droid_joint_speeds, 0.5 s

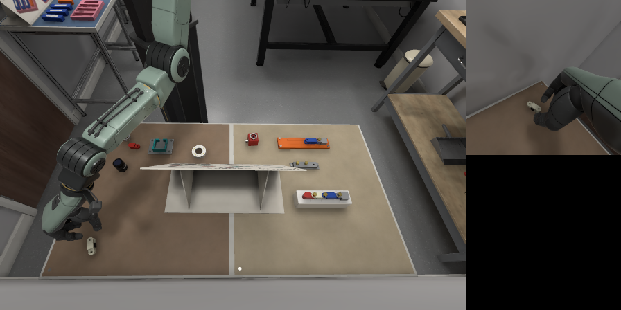R joints 75 22 72 -17 -59 46, 234 -651 116, 18 -8 -98, -38 -92 0, 16, tips 19 32 149, 20 80 150, 8 53 90, -14 49 79. Torso joints 845. Base. Camera 610 -483 741, -31 40 -86, 77 64 2

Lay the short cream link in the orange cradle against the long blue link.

[0.02, 0.25, -0.78, -0.33, 0.49, 0.61, 0.86, 0.000, 0.000, 0.000, 0.000, 0.000, 0.000, 0.000, 0.000, 0.000, 0.000, 0.000, 0.000, 0.000, 0.000, 0.000, 0.000]
